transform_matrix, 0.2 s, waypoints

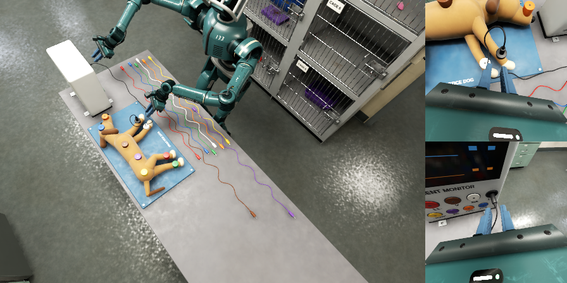R 668 -389 177, 69 -32 -65, -13 -94 32, 20. L 622 76 124, 61 -17 -77, -36 -93 -8, 20. Base. Camera 894 831 1266, -34 -31 -89, -77 64 7
right matrix: 0.709 -0.129 0.694 0.668 0.139 -0.938 -0.316 -0.389 0.692 0.321 -0.647 0.177; gripper: 0.020
left matrix: 0.702 -0.365 0.611 0.622 -0.331 -0.928 -0.173 0.076 0.630 -0.080 -0.772 0.124; gripper: 0.020
base: 0.000 0.000 0.000

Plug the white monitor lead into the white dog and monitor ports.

right matrix: 0.702 -0.310 0.641 0.629 -0.016 -0.907 -0.421 -0.387 0.712 0.286 -0.641 0.185
left matrix: 0.724 -0.487 0.488 0.590 -0.505 -0.857 -0.105 0.119 0.469 -0.171 -0.866 0.131
